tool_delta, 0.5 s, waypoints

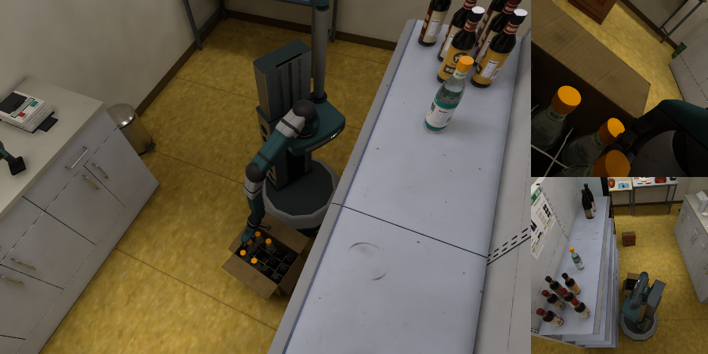R -274 1824 699, 0 100 0, -74 0 -68, 24, tips 15 28 124, 21 68 126, 4 66 125. Base. Camera 2104, -8 85 53, 100 10 0

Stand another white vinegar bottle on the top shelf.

R500501305500500500485t504529489i499478493m500490496 B500500500
